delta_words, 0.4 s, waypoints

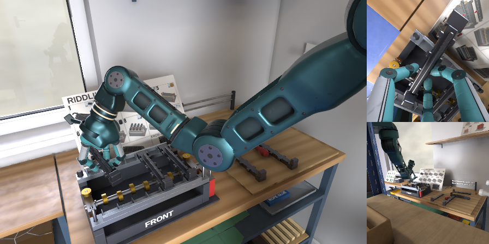R -219 415 560, -9 97 21, 77 -7 64, 25, tips 0 -31 153, 13 8 149, -13 8 149. Base. Camera 562, -1 46 89, 100 1 0

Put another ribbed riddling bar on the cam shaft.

R right 9 down 9 near 61 tipnear 9 cw 9 close 15t500536481i492481490m509481490 B500500500
